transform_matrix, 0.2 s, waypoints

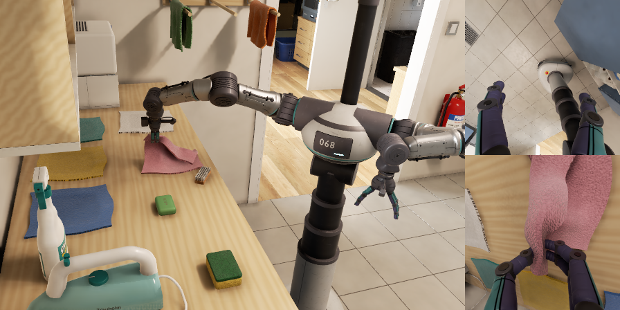R 205 -575 98, -26 -23 -94, 69 63 -35, 4, tips 0 -10 96, 8 6 95, -8 6 95. L 276 170 130, 0 0 -100, 0 -100 0, 83, tips 0 50 96, 8 -49 97, -8 -49 97. Camera 1260 206 740, -80 -37 -47, -45 89 6
right matrix: -0.671 0.695 -0.258 0.205 0.741 0.629 -0.233 -0.575 0.001 -0.348 -0.938 0.098; gripper: 0.004; thumb: 0.000 -0.010 0.096; index: 0.008 0.006 0.095; middle: -0.008 0.006 0.095
left matrix: 1.000 0.000 0.000 0.276 0.000 -1.000 0.000 0.170 0.000 0.000 -1.000 0.130; gripper: 0.083; thumb: 0.000 0.050 0.096; index: 0.008 -0.049 0.097; middle: -0.008 -0.049 0.097

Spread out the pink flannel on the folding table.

right matrix: -0.671 0.696 -0.256 0.205 0.742 0.630 -0.230 -0.576 0.001 -0.344 -0.939 0.100; gripper: 0.000; thumb: 0.000 0.021 0.068; index: 0.008 -0.017 0.080; middle: -0.008 -0.018 0.079
